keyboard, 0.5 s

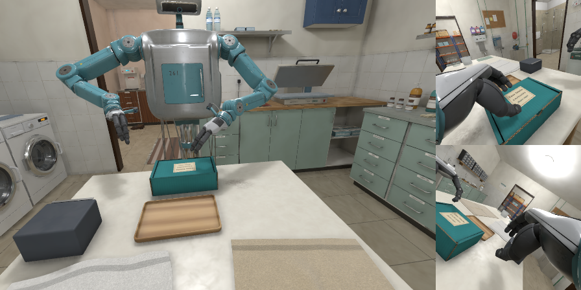R -335 221 672, 34 83 -45, 32 -55 -77, 45, tips 15 17 125, 21 77 125, 4 76 126. L -83 260 667, -60 79 -14, 12 26 96, 46, tips 15 -16 124, 21 -76 125, 4 -77 125. Base. Camera 384, -1 35 94, 100 2 0

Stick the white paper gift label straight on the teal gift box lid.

L> d92 r23 w44 x1
